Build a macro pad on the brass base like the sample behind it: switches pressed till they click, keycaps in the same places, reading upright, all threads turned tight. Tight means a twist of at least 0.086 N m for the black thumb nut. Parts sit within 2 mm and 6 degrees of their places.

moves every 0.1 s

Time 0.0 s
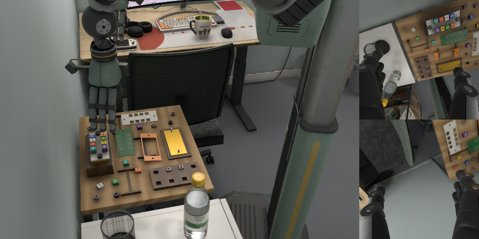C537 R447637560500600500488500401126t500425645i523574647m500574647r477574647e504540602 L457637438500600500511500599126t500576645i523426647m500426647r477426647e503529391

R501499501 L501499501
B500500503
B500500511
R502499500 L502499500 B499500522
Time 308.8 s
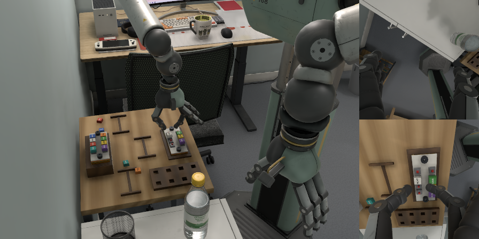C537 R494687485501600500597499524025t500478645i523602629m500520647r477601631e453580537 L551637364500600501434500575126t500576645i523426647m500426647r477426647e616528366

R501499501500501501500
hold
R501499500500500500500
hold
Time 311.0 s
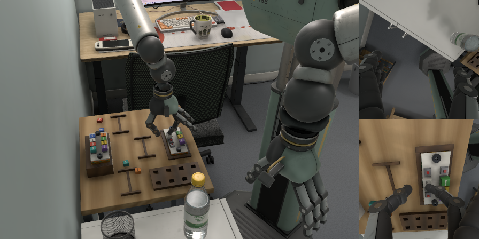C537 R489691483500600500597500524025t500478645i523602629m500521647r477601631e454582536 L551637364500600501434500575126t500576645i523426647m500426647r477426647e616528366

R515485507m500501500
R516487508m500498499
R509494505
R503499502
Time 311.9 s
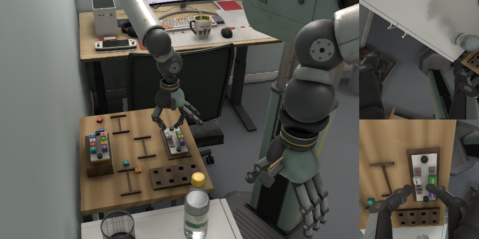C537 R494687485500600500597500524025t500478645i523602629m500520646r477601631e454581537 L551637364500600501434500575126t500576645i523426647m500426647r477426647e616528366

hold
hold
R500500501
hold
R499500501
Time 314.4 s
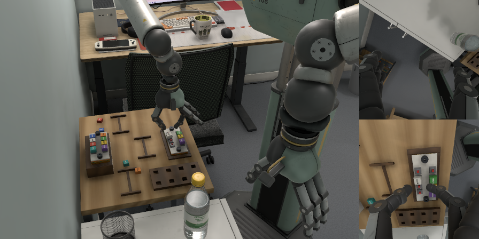C537 R494687485500600500597500524025t500478645i523602629m500521647r477601631e453580536 L551637364500600501434500575126t500576645i523426647m500426647r477426647e616528366

R500500500
R492504498
R485508496
R488509497
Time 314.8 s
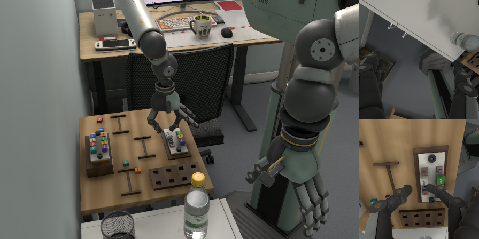C537 R490689484500600500597500524025t500478645i523602629m500520647r477601630e453581537 L551637364500600501434500575126t500576645i523426647m500426647r477426647e616528366

R496508500
R500507501
R501505501
R502503501
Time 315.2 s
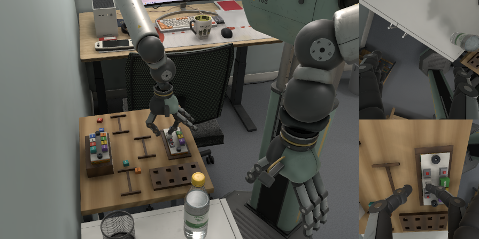C537 R490692484500600500597500524024t500478645i523602629m500519646r477601630e454582537 L551637364500600501434500575126t500576645i523426647m500426647r477426647e616528366

R503502501
R504502501
hold
R503501501m500504502
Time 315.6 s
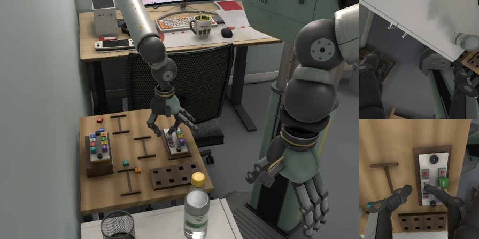C537 R490692484500600500597500524021t500478645i523602629m500517645r477601630e454583536 L551637364500600501434500575126t500576645i523426647m500426647r477426647e616528366

hold
Rm500506503
hold
Rm500504502
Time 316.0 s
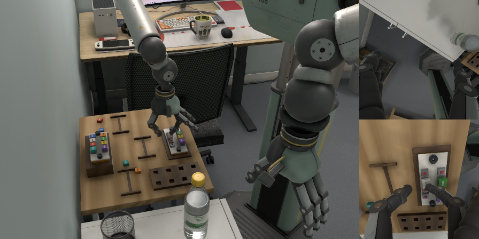C537 R491692484500600500597500524024t500478645i523602629m500520647r477601630e454583536 L551637364500600501434500575126t500576645i523426647m500426647r477426647e616528366

Rm500504502
hold
R500501501
Rm500504501
R500500501
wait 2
R500500501
R499500501
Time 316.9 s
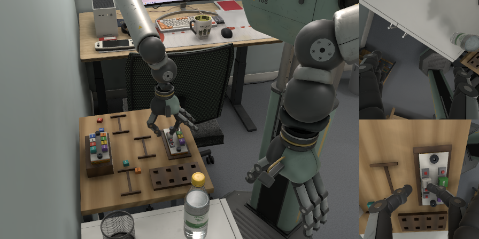C537 R490692484500600500597500524027t500478645i523602629m500522647r477601630e454583536 L551637364500600501434500575126t500576645i523426647m500426647r477426647e616528366

R499499501m500501500
R499496501
R501492501m500499500
R503489502m500498499
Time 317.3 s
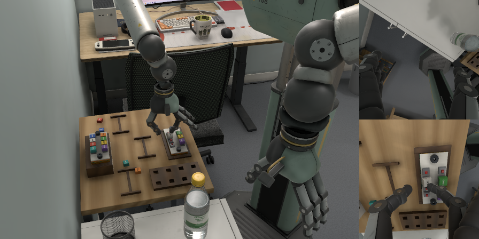C537 R490690484500600500597500524027t500478645i523602629m500522647r477601630e454582537 L551637364500600501434500575126t500576645i523426647m500426647r477426647e616528366

R509489504
R515490506
R512494504m500499500
hold
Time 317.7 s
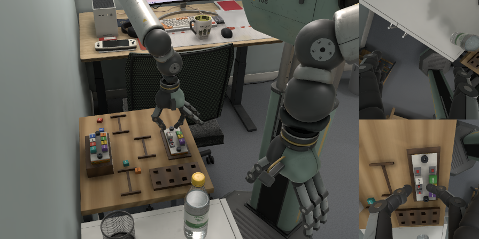C537 R494687485500600500597500524025t500478645i523602629m500521646r477601630e454581537 L551637364500600501434500575126t500576645i523426647m500426647r477426647e616528366

hold
hold
R501501501t500503500m500497500r500501499
R501503502t500505500m500495500
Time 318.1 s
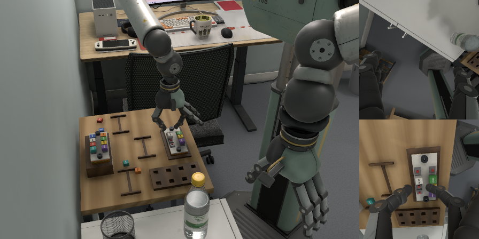C537 R494687485500600500597500524023t500479645i523602629m500519647r477601631e454581536 L551637364500600501434500575126t500576645i523426647m500426647r477426647e616528366

R501504501m500495500
R500503501t500504500m500495500e500499496
R500503501t500505500m500495500
R500503500m500495500
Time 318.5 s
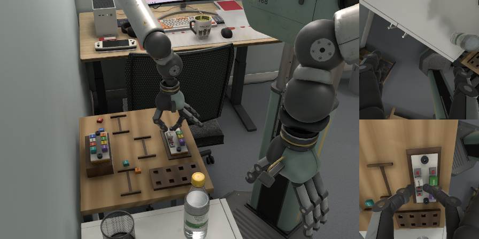C537 R494689485500600500597500524012t500484645i523602629m500513647r477601631e454581536 L551637364500600501434500575126t500576645i523426647m500426647r477426647e616528366

R501503501t500504500m500495500
R501502501t500505500m500495500r500502498
R501501501m500495500
Rt500504500m500495500
